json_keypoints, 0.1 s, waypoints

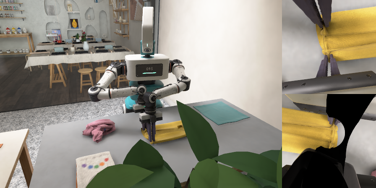R 425 -85 798, 24 4 -97, 15 -99 -1, 6. L 550 -67 799, 19 2 -98, -16 99 -1, 10. Base. Camera 1451 -295 1478, -91 16 -38, 17 98 0
{"right": {"points": [396.6, -90.4, 914.5, 423.4, -72.3, 798.2, 427.4, -98.3, 798.1]}, "left": {"points": [527.7, -70.3, 916.4, 547.8, -52.6, 798.4, 552.5, -82.1, 798.6]}, "base": [0.0, 0.0, 0.000]}

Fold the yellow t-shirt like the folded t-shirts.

{"right": {"points": [395.9, -88.6, 912.4, 423.6, -71.5, 796.3, 427.3, -95.5, 796.1]}, "left": {"points": [527.9, -67.8, 913.4, 548.0, -52.0, 795.5, 551.9, -76.6, 795.5]}, "base": [0.1, 0.0, 0.000]}
